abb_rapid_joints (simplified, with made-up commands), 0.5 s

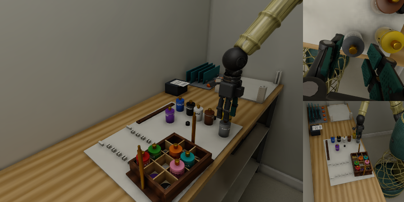R joints 150 27 24 134 -59 -40 59, 525 -170 979, 1 1 -100, 4 -100 -1, 44. Torso joints 625. Base. Camera 187 482 1390, 71 -54 -44, -63 -78 -6
MoveAbsJ [149.6,27.0,23.6,134.2,-59.0,-40.2,58.6], v10, fine, tool0;
g_MoveTo 44.2;
Set_torso [624.9];
Set_base [0.0,0.0,0.0];

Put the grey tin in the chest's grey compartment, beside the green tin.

MoveAbsJ [147.5,25.4,22.7,134.6,-62.3,-37.6,61.4], v50, fine, tool0;
g_MoveTo 27.0;
Set_torso [624.0];
